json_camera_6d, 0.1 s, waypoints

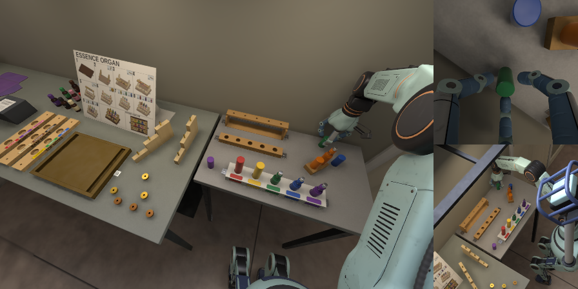R 470 -25 691, 0 60 80, -99 -8 7, 40, tips 0 -28 146, 24 14 147, -25 14 147. Base. Camera 594, 0 -59 -81
{"arm": {"position": [0.470, -0.025, 0.691], "rotation": [-0.108, 0.797, -0.594, -0.994, -0.085, 0.066], "gripper": 0.040, "thumb": [0.000, -0.028, 0.146], "index": [0.024, 0.014, 0.147], "middle": [-0.025, 0.014, 0.147]}, "base": [0.000, 0.000, 0.000]}

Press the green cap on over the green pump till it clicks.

{"arm": {"position": [0.470, -0.025, 0.691], "rotation": [-0.109, 0.798, -0.592, -0.994, -0.089, 0.062], "gripper": 0.023, "thumb": [0.000, -0.019, 0.147], "index": [0.016, 0.009, 0.147], "middle": [-0.016, 0.009, 0.147]}, "base": [0.000, 0.000, 0.000]}
